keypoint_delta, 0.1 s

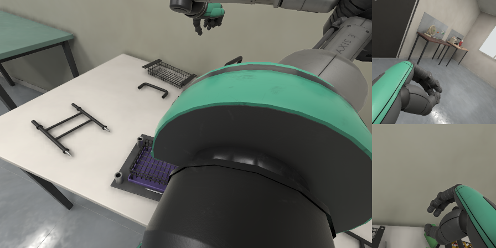R 87 137 619, 18 81 56, 62 -53 58, 20, tips 15 29 124, 24 65 126, 6 65 125, -10 40 66, -22 39 60. L -550 228 -288, -73 37 57, 67 19 72, 0, tips 16 -45 121, 24 -54 125, 6 -52 124, -9 -40 58, -21 -37 54. Base. Head -69 41. Camera 487, 12 70 71, 99 -17 0

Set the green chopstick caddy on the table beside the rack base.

R553495531489508487505511486t500499500i500500500m500501501l500500500 L500500500500500500500500500t500497499i500501500m500502499r500500500l500500500 B500500500
